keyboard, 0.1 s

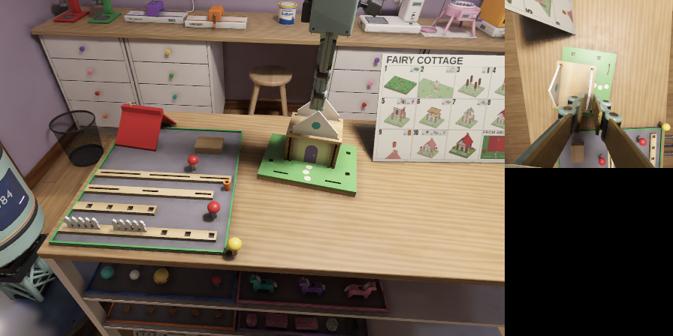R 164 355 664, 0 100 1, -24 1 -97, 17. Camera 578, 1 66 75, 100 -2 0

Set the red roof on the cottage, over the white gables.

> a19 r3 w6
